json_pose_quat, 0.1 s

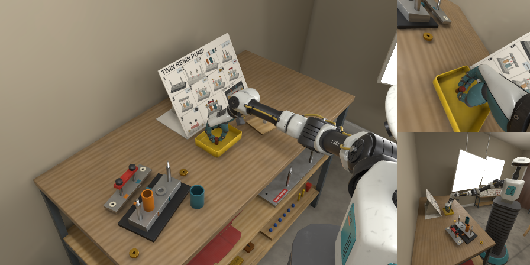R 452 -629 33, 0 0 -100, 99 10 0, 12, tips 14 33 124, 24 60 125, 6 59 125, -10 42 58, -21 41 52. Base. Camera 258 480 1061, 17 -73 -66, -97 -23 0
{"arm": {"position": [0.452, -0.629, 0.033], "rotation": [0.002, 0.670, 0.742, -0.001], "gripper": 0.012, "thumb": [0.014, 0.033, 0.124], "index": [0.024, 0.060, 0.125], "middle": [0.006, 0.059, 0.125], "ring": [-0.010, 0.042, 0.058], "little": [-0.021, 0.041, 0.052]}, "base": [0.000, 0.000, 0.000]}

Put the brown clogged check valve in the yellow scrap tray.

{"arm": {"gripper": 0.026, "thumb": [0.015, 0.025, 0.124], "index": [0.024, 0.069, 0.125], "middle": [0.006, 0.069, 0.125], "ring": [-0.010, 0.042, 0.060], "little": [-0.021, 0.040, 0.054]}}
